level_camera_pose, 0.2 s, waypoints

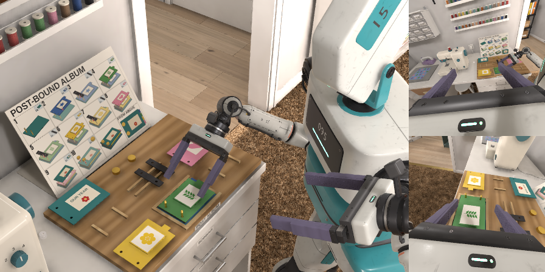R -66 1198 1143, -50 56 -66, -79 0 61, 112. L 163 798 720, -78 37 50, 56 6 83, 128. Base. Camera 1279, -1 66 75, 100 1 0
R483799536450556434421500561112 L541700430422537550556506583128 B500500500

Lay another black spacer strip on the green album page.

R468799551450556434421500561112
